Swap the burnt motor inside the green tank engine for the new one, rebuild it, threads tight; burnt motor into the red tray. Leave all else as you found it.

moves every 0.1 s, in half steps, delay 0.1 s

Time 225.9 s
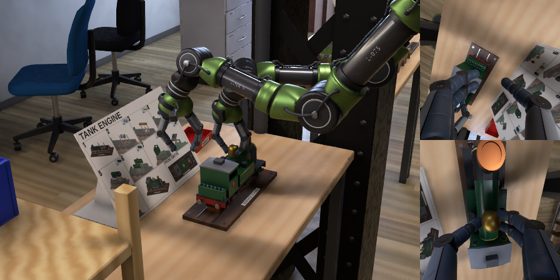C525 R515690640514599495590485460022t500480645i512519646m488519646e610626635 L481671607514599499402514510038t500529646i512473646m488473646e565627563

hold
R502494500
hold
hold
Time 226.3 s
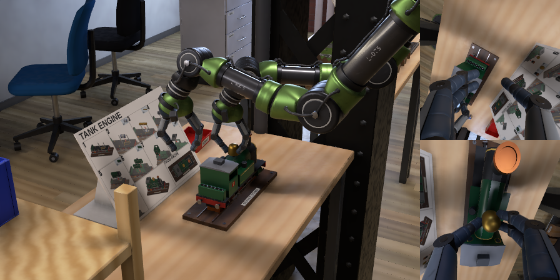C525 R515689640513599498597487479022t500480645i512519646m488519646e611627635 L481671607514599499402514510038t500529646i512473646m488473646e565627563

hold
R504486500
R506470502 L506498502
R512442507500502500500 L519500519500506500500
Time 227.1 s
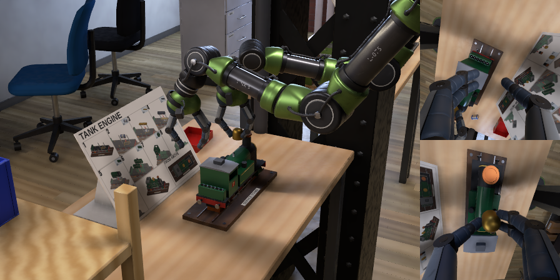C525 R519676643513599497595487473022t500480644i512519646m488519646e614629636 L487672615514599498403514521038t500529646i512473646m488473646e568628565

R604502582500538498500 L591512605500538502500
R604524582500538498500 L591512605500538500500
R602536580500538500500 L591514603500538500500
R600544577500538500500 L591514601500540500500
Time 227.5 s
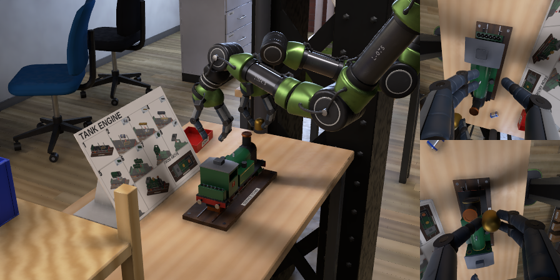C525 R537677657512599494587487453022t500480644i512519646m488519646e628636639 L503674633513599494411514542038t500529646i512473646m488473646e574629570

R598548575500536500500 L589514601500538500500
R598550573500536498500 L587514597502538500500
R598550573500536498500 L579512590502534500500
R596552573502536498500 L564510574502528500500
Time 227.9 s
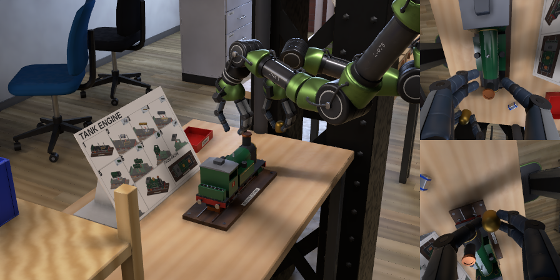C525 R554685670510599491574486435022t500480644i512519646m488519646e642640640 L518677651511599491423514562038t500529646i512473646m488473646e579628576

R596554573502536500500 L547506553500520500500
R594558571502536500500 L529508528500512498500
R590564569500534500500 L513510511
R587572565502532500500 L504508500502502500500
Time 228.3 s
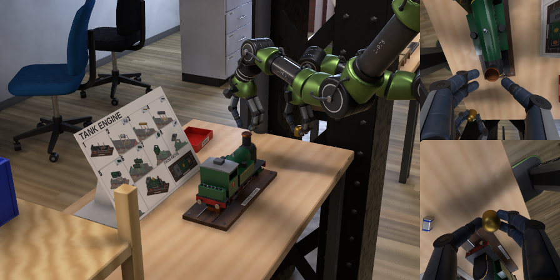C525 R570695684508599489558486420022t500480644i512519646m488519646e653642639 L526679660510599489431514571038t500529646i512473646m488473646e581626581

R581580560502530500500 L500506498
R569590550502526500500
R554596539502520500500
R535588524502512498500
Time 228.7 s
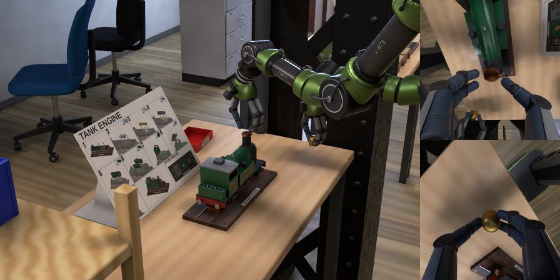C525 R584710694505599487543486411022t500480644i512519646m488519646e659642637 L526680660509599490431514571038t500529646i512473646m488473646e581626581

R517572513502506498500
R506548504
R502530500
R502514498
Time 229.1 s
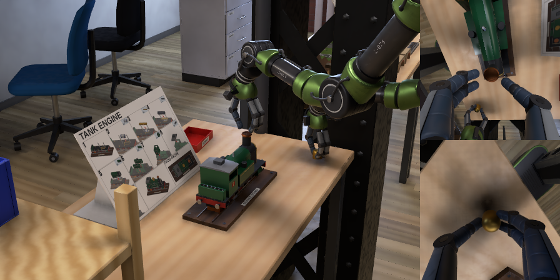C525 R587722697506599488539486409022t500480644i512519646m488519646e658642638 L526680660509599490431514571038t500529646i512473646m488473646e581626581

hold
hold
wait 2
R500498496
R498498496 L498498494
